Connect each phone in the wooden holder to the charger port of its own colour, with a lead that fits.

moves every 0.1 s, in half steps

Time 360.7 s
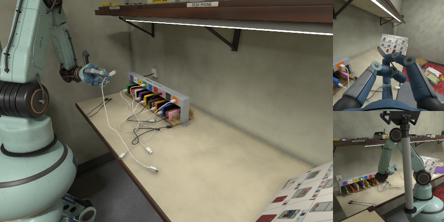C528 R436559442587488453460538417011t500529603i504498641m494497642e392485439

R422508594483460509500
R421510596486460509500
R421510596487462507500
R419508597490466507500
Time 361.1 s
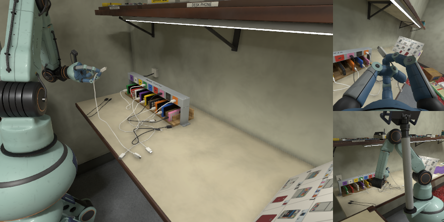C528 R420561463597490480483528405011t500529603i504498641m494497642e379487444

R419508600493468507500
R419508600496472507500
R419508600496474507500
R421508599494476506500
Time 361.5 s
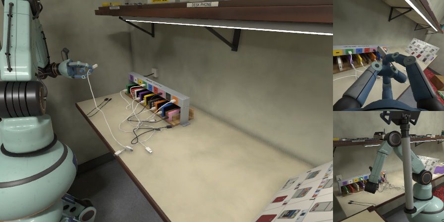C528 R403562484600495499500524403011t500529603i504498641m494497642e368491447

R423510598494480506500
R426514601496484504500
R428520603496488504500
R432530604492490503500
